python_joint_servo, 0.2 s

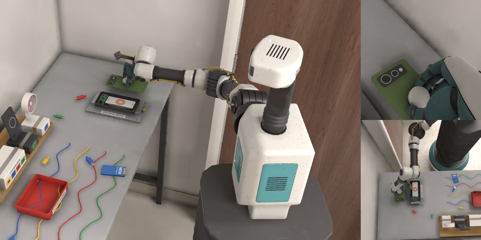R joints 6 64 70 32 -62 78, 397 -749 916, 23 3 -97, 13 -99 0, 30, tips 16 25 124, 21 70 125, 4 70 126, -12 64 122, -28 66 109. Torso joints 357. Base. Camera 378 1009 2230, -9 -75 -65, -100 6 7
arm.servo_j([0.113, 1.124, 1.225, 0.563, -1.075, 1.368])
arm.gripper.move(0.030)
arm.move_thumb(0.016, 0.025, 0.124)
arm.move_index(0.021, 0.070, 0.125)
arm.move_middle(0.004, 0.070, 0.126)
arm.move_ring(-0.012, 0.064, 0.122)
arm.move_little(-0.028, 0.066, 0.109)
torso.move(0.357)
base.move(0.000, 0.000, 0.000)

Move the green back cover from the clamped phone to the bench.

arm.servo_j([0.180, 1.052, 1.106, 0.507, -1.012, 1.292])
arm.gripper.move(0.015)
arm.move_thumb(0.018, 0.046, 0.119)
arm.move_index(0.020, 0.057, 0.122)
arm.move_middle(0.004, 0.061, 0.123)
